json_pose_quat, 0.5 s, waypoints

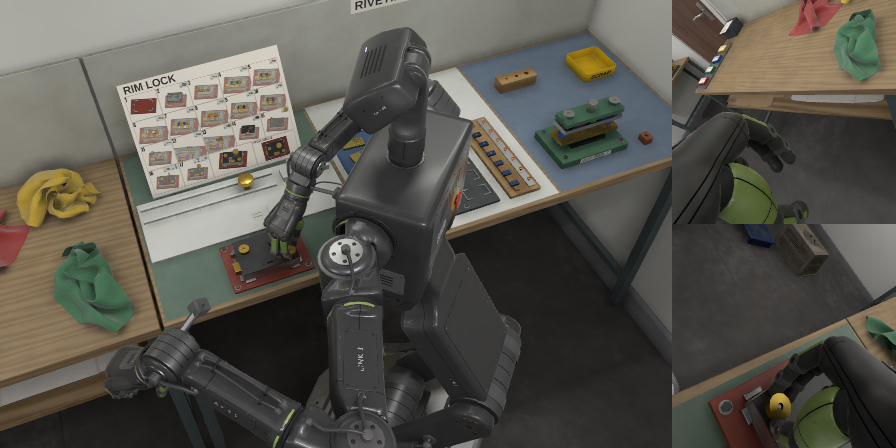R 294 -29 871, 0 0 -100, 24 97 -1, 16, tips 9 31 123, 24 61 125, 7 63 125, -10 41 57, -21 40 52. L 300 485 1101, 0 -1 -100, -100 0 0, 36, tips 15 -21 125, 24 -72 126, 6 -72 126, -10 -40 66, -22 -39 60. Base. Camera -233 861 2169, 27 -59 -76, -92 -39 -2
{"right": {"position": [0.294, -0.029, 0.871], "rotation": [0.001, -0.120, -0.993, 0.002], "gripper": 0.016, "thumb": [0.009, 0.031, 0.123], "index": [0.024, 0.061, 0.125], "middle": [0.007, 0.063, 0.125], "ring": [-0.010, 0.041, 0.057], "little": [-0.021, 0.040, 0.052]}, "left": {"position": [0.300, 0.485, 1.101], "rotation": [0.002, 0.707, -0.708, 0.004], "gripper": 0.036, "thumb": [0.015, -0.021, 0.125], "index": [0.024, -0.072, 0.126], "middle": [0.006, -0.072, 0.126], "ring": [-0.010, -0.040, 0.066], "little": [-0.022, -0.039, 0.060]}, "base": [0.000, 0.000, 0.000]}

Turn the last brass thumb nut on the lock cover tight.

{"right": {"position": [0.294, -0.028, 0.871], "rotation": [-0.002, -0.228, -0.974, 0.001], "gripper": 0.001, "thumb": [0.022, 0.052, 0.116], "index": [0.022, 0.052, 0.122], "middle": [0.006, 0.053, 0.121], "ring": [-0.010, 0.044, 0.055], "little": [-0.022, 0.042, 0.051]}, "left": {"position": [0.300, 0.484, 1.101], "rotation": [0.001, 0.707, -0.708, 0.004], "ring": [-0.010, -0.040, 0.065], "little": [-0.021, -0.039, 0.059]}}
